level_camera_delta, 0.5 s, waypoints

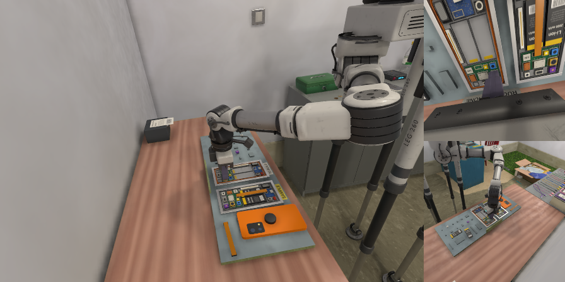R -10 510 583, -1 100 -1, 12 0 -99, 0. Base. Camera 544, -6 53 85, 99 11 0

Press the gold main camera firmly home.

R500495500501500499522 B500500500
